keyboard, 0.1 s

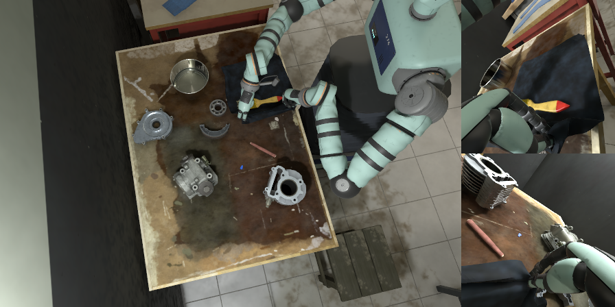R 62 1059 432, 2 100 -9, -44 -7 -89, 0, tips 14 44 103, 18 54 105, 3 44 104. L 230 1074 484, 4 100 -5, 86 -6 -51, 0, tips 13 -27 104, 18 -37 104, 3 -34 104. Base. Camera 1145, 1 97 26, 100 -1 0

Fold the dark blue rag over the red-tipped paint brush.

R> a4 r2 w16 k4 l1 L> a4 r3 w13 k1
